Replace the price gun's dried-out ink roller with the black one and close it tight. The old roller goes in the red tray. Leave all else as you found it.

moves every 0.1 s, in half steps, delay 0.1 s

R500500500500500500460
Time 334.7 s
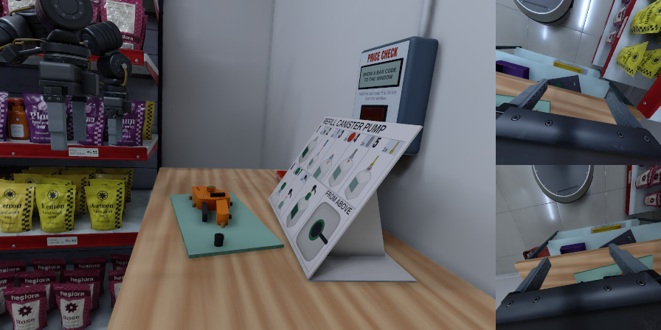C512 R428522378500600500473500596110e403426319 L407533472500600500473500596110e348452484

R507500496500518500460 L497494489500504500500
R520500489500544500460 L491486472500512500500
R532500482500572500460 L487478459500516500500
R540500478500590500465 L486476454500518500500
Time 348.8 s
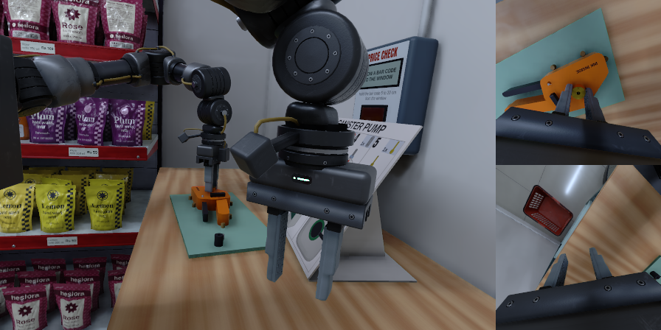C512 R520545318500600500414500551042e472464280 L483561451500600500520500598023e436474485

L498498499500406500500
L498498499500430500500
L501498498500446500500
L500498500500452500500e502534507
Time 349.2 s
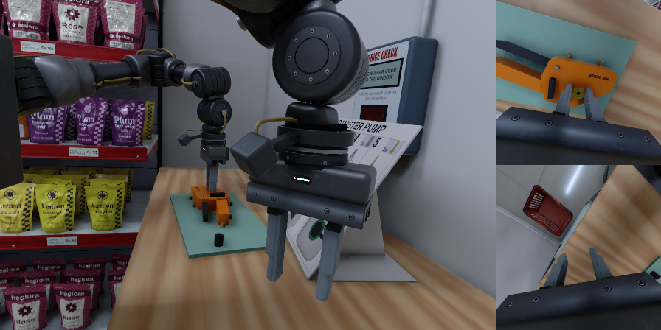C512 R520545318500600500414500551042e472464280 L483561451500600500457500590023e436476485

L500498500500470500500
hold
hold
hold
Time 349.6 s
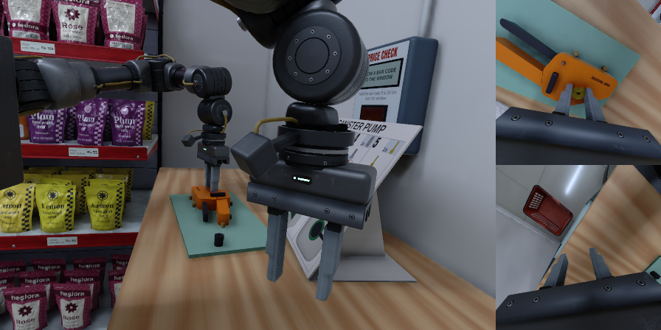C512 R520545318500600500414500551042e471464280 L483561451500600500445500584023e436480486

L501498498500508500510
L501498498500524500500e499484498
L500498500500558500500e497456491
L498498499500590500500e497454489
L498498499500610500500
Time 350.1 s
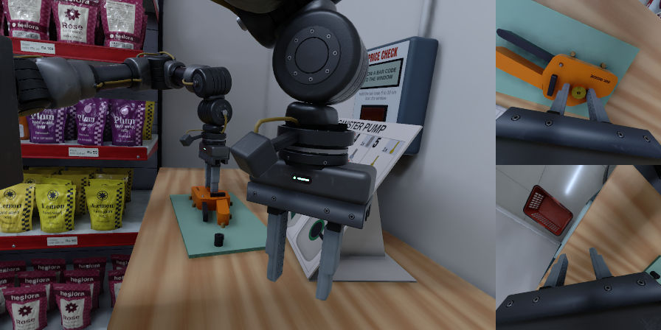C512 R520545318500600500414500551042e472464281 L483560451500600500461500592033e436477485

L500500500500616500500e499484496
L499500502500616500500
L500500500500614500500
L498500499500614500500e499492498
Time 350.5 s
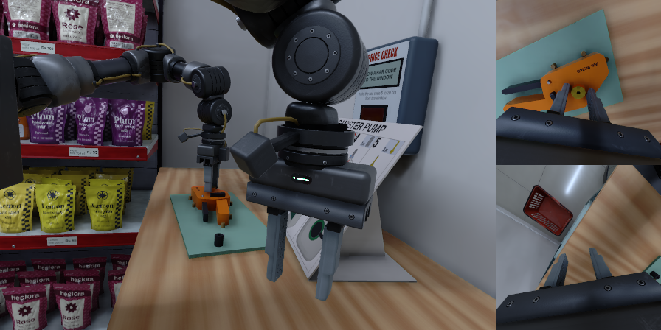C512 R520546318500600500414500551042e472464280 L483560451500600500544500590033e436472484

L500500500500616500500
L500498500500614500500
L500498500500614500500
L500500500500614500500
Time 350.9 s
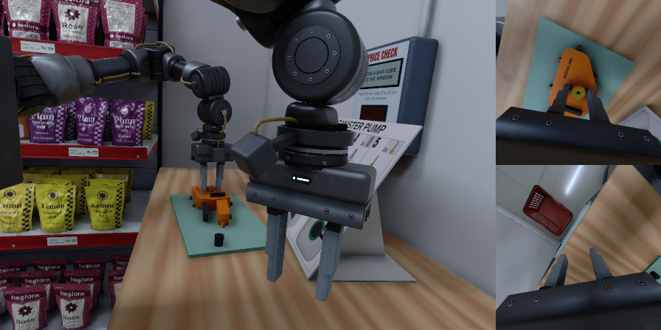C512 R520546318500600500414500551042e472464281 L483560451500600500595500532033e435471484

L500500500500616500500
L500500500501616498500
L501498498501616498500e499488496
L500500500500616500500
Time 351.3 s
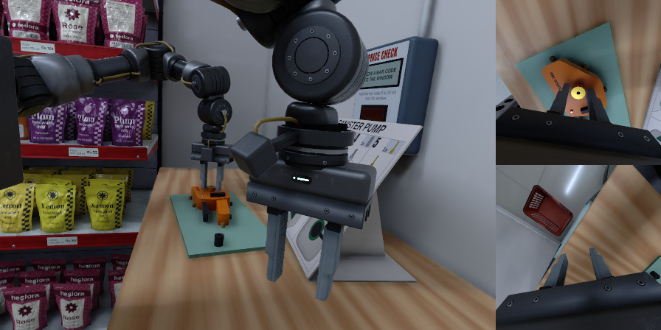C512 R520546318500600500414500551042e472464281 L483560451500600500590500456033e435470484

L500500500500616500500
L500500500500614500500
L500498500500614500500
L498498499500614500500
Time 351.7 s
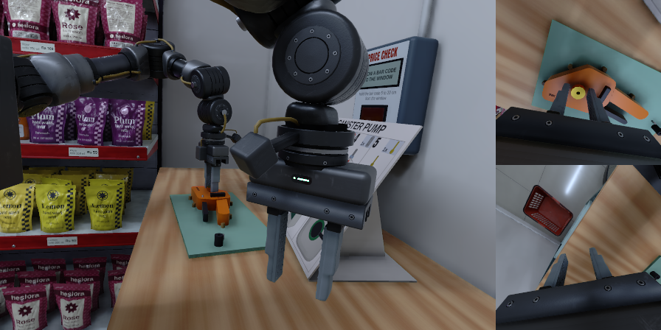C512 R520546318500600500414500551042e472464281 L483560451500600500541500409033e435469483

L498500499500614500500
L500500500500614500500
L500500500500616500500
L500500500500616500500
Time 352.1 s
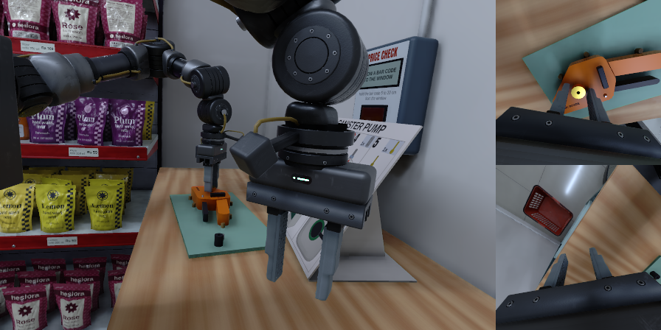C512 R520545318500600500414500551042e471464281 L483560451500600500456500410033e436468483

L498500499500616500500e498510506
L500500500500616500500
L500500500500614500500
L500500500500614500500
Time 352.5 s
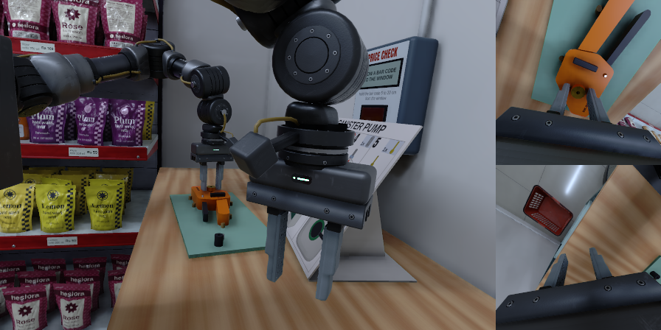C512 R520545318500600500414500551042e472464281 L483560451500600500409500460033e436470483

L501498498500614500500
L500498500500616500500e499488496
L500498500500608500487
L498500499500572500500
